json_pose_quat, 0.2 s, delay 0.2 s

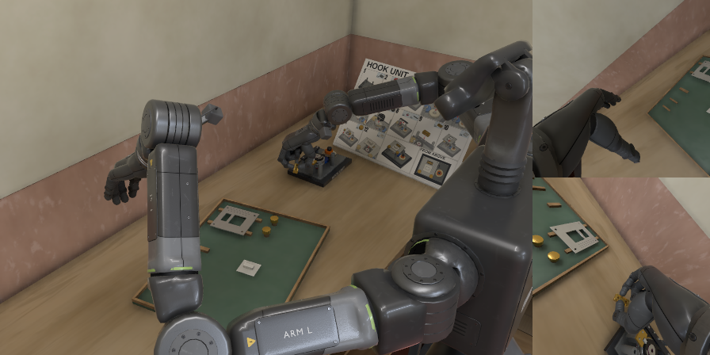R 571 -228 82, 0 1 -100, 89 46 0, 3, tips 18 33 107, 18 57 108, 6 45 63, -10 43 56, -22 41 51. L 480 333 325, 0 0 -100, -100 0 0, 96, tips 15 12 123, 21 -106 124, 4 -106 125, -13 -107 122, -28 -104 102. Base. Camera -126 750 845, 53 -65 -55, -78 -63 -1
{"right": {"position": [0.571, -0.228, 0.082], "rotation": [0.003, -0.519, -0.855, -0.001], "gripper": 0.003, "thumb": [0.018, 0.033, 0.107], "index": [0.018, 0.057, 0.108], "middle": [0.006, 0.045, 0.063], "ring": [-0.010, 0.043, 0.056], "little": [-0.022, 0.041, 0.051]}, "left": {"position": [0.480, 0.333, 0.325], "rotation": [0.001, 0.707, -0.707, 0.000], "gripper": 0.096, "thumb": [0.015, 0.012, 0.123], "index": [0.021, -0.106, 0.124], "middle": [0.004, -0.106, 0.125], "ring": [-0.013, -0.107, 0.122], "little": [-0.028, -0.104, 0.102]}, "base": [0.000, 0.000, 0.000]}

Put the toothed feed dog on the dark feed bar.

{"right": {"position": [0.605, -0.321, 0.089], "rotation": [-0.001, -0.651, -0.759, 0.001], "gripper": 0.000, "thumb": [0.018, 0.038, 0.105], "index": [0.019, 0.052, 0.105], "ring": [-0.011, 0.042, 0.056], "little": [-0.021, 0.041, 0.051]}}
